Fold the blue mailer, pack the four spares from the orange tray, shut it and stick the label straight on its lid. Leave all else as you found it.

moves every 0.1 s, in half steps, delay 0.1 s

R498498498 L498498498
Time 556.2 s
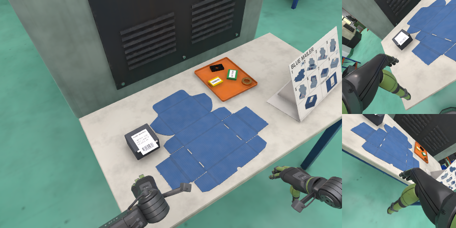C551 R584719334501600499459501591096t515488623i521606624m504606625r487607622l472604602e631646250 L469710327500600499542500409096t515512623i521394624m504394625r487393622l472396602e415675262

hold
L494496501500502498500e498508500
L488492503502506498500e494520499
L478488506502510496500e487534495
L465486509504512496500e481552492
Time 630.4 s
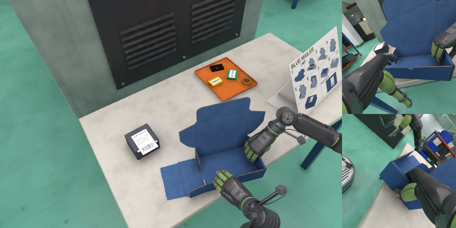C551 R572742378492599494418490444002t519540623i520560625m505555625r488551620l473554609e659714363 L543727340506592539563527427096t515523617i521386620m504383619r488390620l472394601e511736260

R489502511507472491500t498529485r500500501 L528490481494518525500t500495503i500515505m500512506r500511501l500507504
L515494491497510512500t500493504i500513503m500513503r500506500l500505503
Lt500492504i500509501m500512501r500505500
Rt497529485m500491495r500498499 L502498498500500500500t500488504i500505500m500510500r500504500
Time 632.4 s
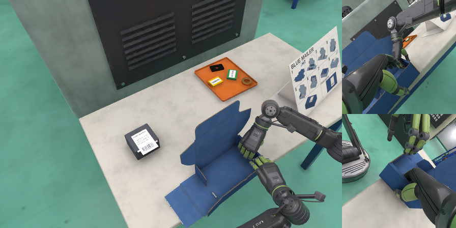C551 R569742382500600500437500422003t517540623i521559624m505555625r488552620l473555609e643707365 L572724351493591541515541410080t515500625i521406626m504406625r488405621l472404607e519729280

L533498525504512500500
L535498527504512500500
L526498520502510500500
Rt494529485 L513496509
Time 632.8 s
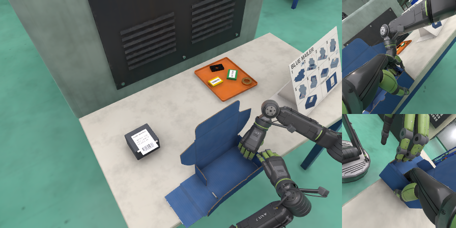C551 R569742382500600500437500422003t517540624i521559624m505555625r488552620l473555609e643707365 L580724358497590543506543410080t515500625i521406626m504406625r488405621l472404607e522728283

hold
hold
hold
hold
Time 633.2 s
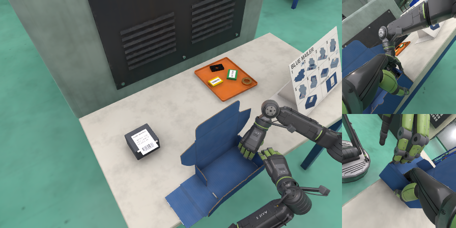C551 R569742382500600500437500422003t517539624i521559624m505555625r488552620l473555609e643707365 L581724359498590543505543410080t515500625i521406626m504406625r488405621l472404607e523728284

Rt493526487i500484494m500494497r500498499 L492522499
Rt491519491i500488495m500496498r500499499 L486544501500502500500
Rt492515494i500491497m499497499r500499500 L488544501e485514473
Rt493512495i500493498m500498499r500499500 L496528500
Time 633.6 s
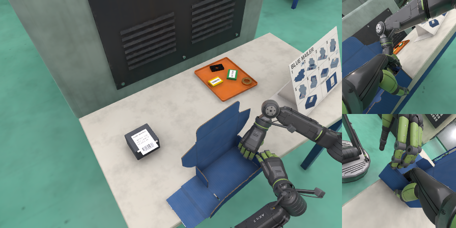C551 R569742382500600500437500422003t516539624i521559624m505556625r488552621l473555609e643707365 L579729359498590543504543410080t515500625i521406626m504406625r488405621l472404607e522730281

Rt495510496i500495498r500499500 L500522498
Rt496509497i500496499l500501500 L500524498
Rt497508497m500498499 Lm500505501
Rt498507497 L500518498
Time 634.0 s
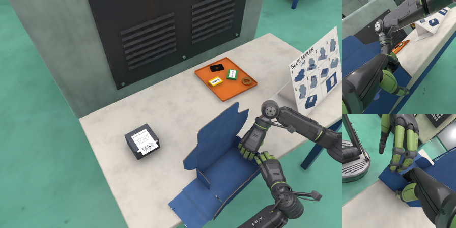C551 R569742382500600500437500422006t513537624i521559625m504556625r488553621l473555609e643707365 L579733359498589545504545411084t515500625i521404625m504400624r488405621l472404607e521732278

Rt499507498i500497499 Li500503500m501509502
Rt500507498m500499500l500501500 Lm501510502
Li500504500m501512502
Rt500507498 L500522498m501513502
Ri499497499 L500530498m501513502
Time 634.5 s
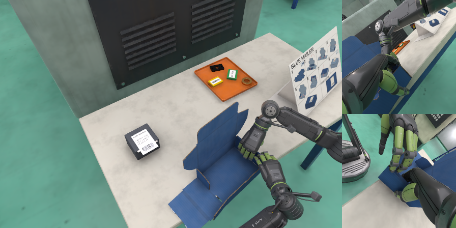C551 R569742382500600500437500422006t513536624i522559625m504557626r488553621l473556609e643707365 L579733360498589546504546411084t515501625i521404625m504400624r488405621l472404607e521732278

Rt500506498l500501500 L500536498i500504501m501514502
L500540498m501516502
Rt501506498 Lm501517501
Rt501507498l499501500 Li500507501m501519501
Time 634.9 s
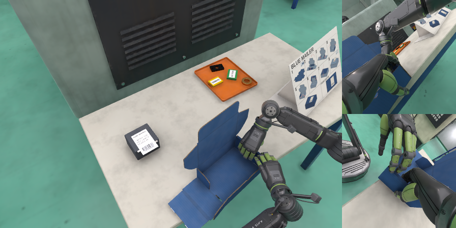C551 R569742382500600501437500422007t513536624i521559625m504556626r488553621l473557609e643707365 L579734359498587549504549413085t515501625i521403625m504399625r488405621l472404607e521733276

L498536500m501521501
Rt501507498 Li499508501m501522501
Rt502510497i500496499m500499499 L500528498t500496499i499505501m501516501r500506500l501502501
Rt504521492i500491497m500496498r500498499 L499494494t500490500i499503501l501507503
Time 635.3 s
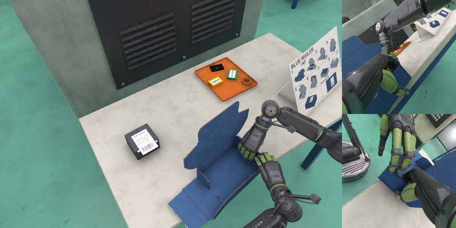C551 R569742382500600501437500422007t513536624i521559625m504556626r488553621l472558609e643707365 L579734360498587549504550413085t515501625i522403625m504399624r488405621l472404607e521734276

Rt505532484i499484493m500492496r500496498l500499500 L497458488484502500500m501515501r500505500l501508503e495466533
Rt505533483i499483492r500495498 L469442475484510500500t500495500r500505500l500504501
Ri499482492m501491496 L438444460484516502500t500496500i500504500m500497500r500502500
R499496494500506500500t505532484m501491496r501494497 L421456451484518502500t500484499i500511500m500499500r500502500l499500500
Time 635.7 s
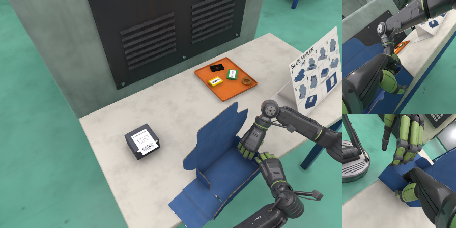C551 R569742382500600500438500422003t515539623i520559624m504556625r487553621l472558609e643706365 L576727357499590543501543410067t515492625i521406626m504414625r488412621l473411609e518729279

R500498496500510500500l500499500 L417464452486520501500t499500500i500509500m500503500r500502500l499500499
R502498498500512500500 L417476448492520499500t500492499i500503500m500506499
R500498500500514500500 L418492442498518498500t500508500i500501500m500503500l501502500
R500498498500514500500 L424510437506518497500l500498499
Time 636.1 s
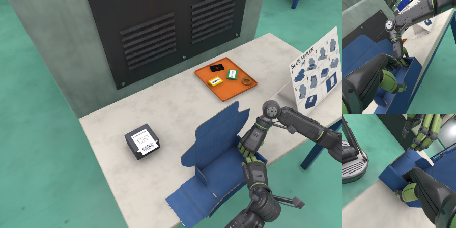C551 R569742382500600500433500426003t515539624i520559624m504556625r488552621l472557609e645707365 L559720347504594534488534407055t515485624i521415626m504415625r488415621l473415610e502721266

R500498498500512500500 L427522435512516497500
R502498498500512500500 L429528432514514497500e464470339
R502498498500512500500 L434528438512514499500
R502498498500508500500 L458516462508508499500
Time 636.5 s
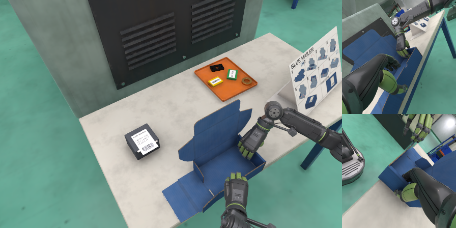C551 R569742382500600500426500432003t515539624i520558624m504556625r488552621l472556609e647708365 L543724333510591540478541411060t515490624i521416626m504415625r488415621l474417611e492717234

R500498500
hold
L502500502
hold
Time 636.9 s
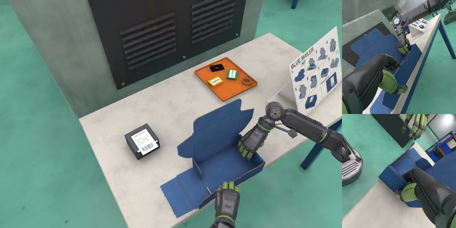C551 R569742382500600500424500435003t515539624i520559624m504556625r488552621l472556609e648709365 L537726328512590543475544414060t515490624i521416626m504415625r488415621l474417611e490712222

R502496498500496500500
R504498498500492500500
R504498498500488500500
R502498498500484500500
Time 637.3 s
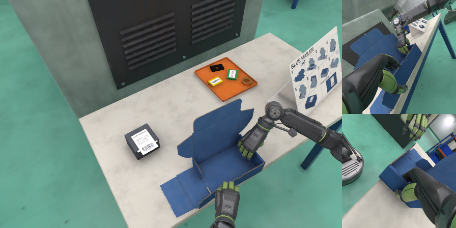C551 R569742382500600500426500433003t515539624i520559624m504555625r488551620l472556609e647709365 L537726328512590542475544414060t515490624i521416626m504415625r488415621l474417611e490712222

R502498500502484500500
R502498498502484500500t502531484i500480491r501497499l500499500
R502498498500488500500
R502498498500492500500
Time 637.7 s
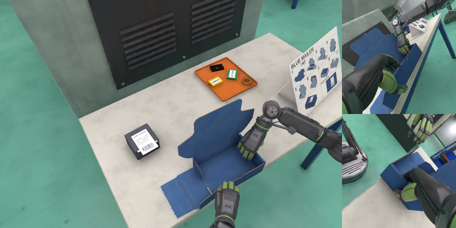C551 R569742382500600500434500425003t517539624i521560625m504555625r488549620l472556609e644707365 L537726329512590542475544414060t515490624i521416626m504415625r488415621l474417611e490712222

Rm500493497r500498499
hold
hold
hold
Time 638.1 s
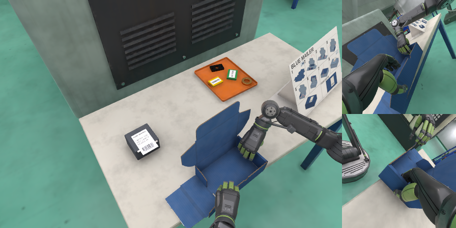C551 R569742382500600500437500422003t517539624i524559625m504555625r488551620l472556609e643707365 L537726328512590542475544414060t515490624i521416626m504415625r488415621l474417611e490712222

hold
R504498500
hold
hold
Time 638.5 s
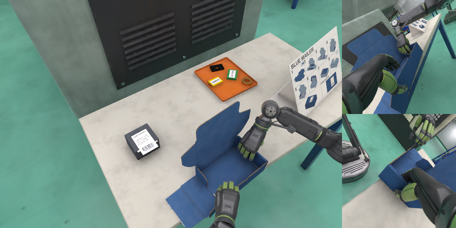C551 R569742382500600500437500423003t517539624i524559625m504555625r488551620l472556609e643707365 L537726328512590542475544414060t515490624i521416626m504415625r488415621l474417611e490712222

hold
Rt499518493i497489496m500496498r500498499 L501502488500496500500
R502492498t500502500i500499500m500499500r500499500 L500506480500492500500
R502462498t500498500i501502500m500502500r500502500l500502500 L501504486
R502428498t500497500i502504500m500504500r500504500l500504500
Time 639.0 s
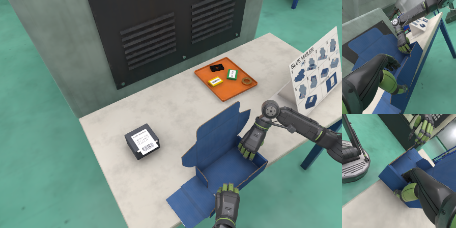C551 R569742382500600500437500422005t517538624i523559625m503555625r488551620l472556609e644707365 L537727326511590543478544413060t515490624i521416626m504415625r488415621l474417611e491712220

R498410496500502500500t499491499i501509500m500511499r500510500l500509500
R489414493500506500500t499476499i500521500m500519500r500525501l499521501e489454509 L502498498
R466444481500518500500t499468499i499531500m500530500r500530502l499529501
R443480471500528500500t499476500i497521500l500522500
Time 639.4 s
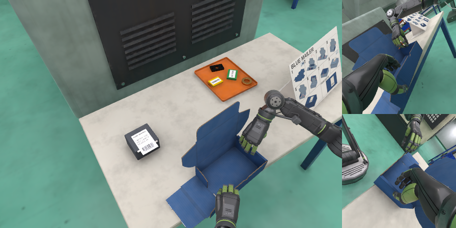C551 R569727381500600500436500423018t517531624i525566625m504563625r488558621l473562609e642699367 L537728326511590543478544413060t515490624i521416626m504415625r488415621l474417611e491712219

R430512466498534500500t499489500i497508500r500514500l502511499
R435530468500532502500r500507499l501505498
R458558478500522502500
R483580490500510502500
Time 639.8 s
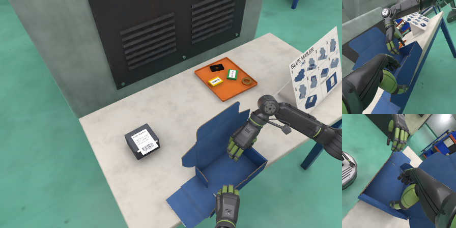C551 R554726375500600500420500440070t515504624i522590625m503589625r488588622l473588610e637701366 L537728326511590543478544413060t515490624i521416626m504415625r488415621l474417611e491712219

R498588498
R502578500
R502560500
R502542498500500500500 L502498500
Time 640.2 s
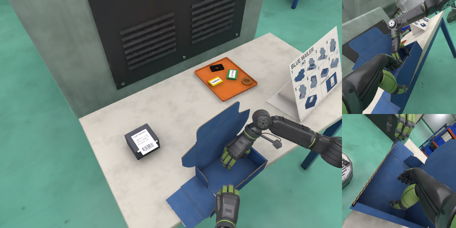C551 R552743374500600500417500444070t515504624i521589625m503590625r488590622l473588609e638710363 L537728326511590543478544413060t515490624i521416626m504415625r488415621l474417611e491712219

R504524500
hold
Rt499502501m501501501
Rt499503501
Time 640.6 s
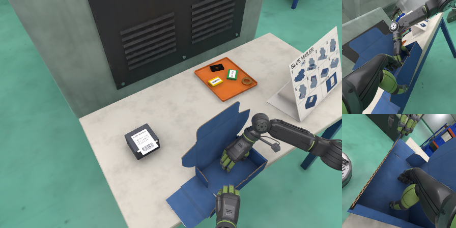C551 R552746373499600501417500444071t515503624i521589625m503589625r488590622l473588609e637711362 L537727325511590543478544413060t515490624i521416626m504415625r488415621l474417611e491712219

R506524501
Ri499501500
Rt499504501 L502500504
L503500506
Rt498504500m501502501
R506526501t499502500m501501500
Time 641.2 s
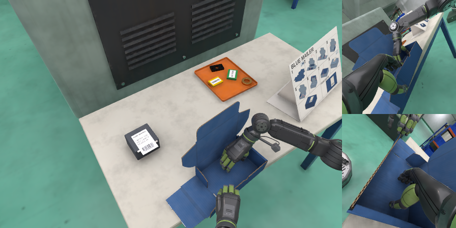C551 R551746373500600501417500444071t516503625i521589625m504589625r488590622l473588609e637711362 L537728326511590543478544413060t515490624i521416626m504415625r488415621l474417611e491712220

Rt499507500i500496500m500499500
Rt500513500i500493500m500497500
L484510506498504500500
Rt500511500i500495500m500498500 L457528512496510500500
Rt500509500i500497500m500499500 L436530528498514500500
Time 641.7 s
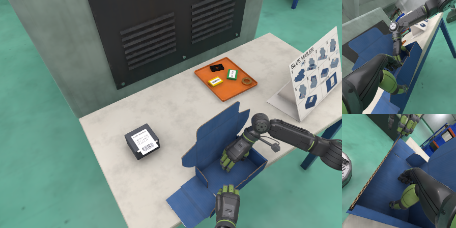C551 R551746373500600501417500444071t516503624i521588625m504588625r488590622l473589609e637711362 L536728326511590542477544413060t515490624i521416626m504415625r488415621l474417611e491712219

Rt500507500i500498500 L433514551500514500500
Rt499506501i500499501m500500501 L448502569500516500500
Rt499505501 L478498581500522502500
L510500581498528502500t498500500
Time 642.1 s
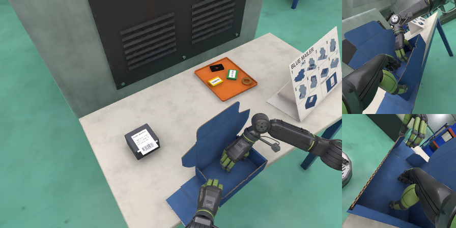C551 R551746373499600501417500444070t516502624i521588625m504588625r488590622l473589609e637711362 L524733335516590540468543416061t517491624i521416626m504415625r488415621l474417611e489710225

Rt499504500i500501500m500501500 L537502573498532502500
Rt499505500i501500500 L559504555496534504500t498498500
Rt499507500i500499500 L574508537493532507500t498498500
Rt499506500i500499500 L580510514491528507500t499497500
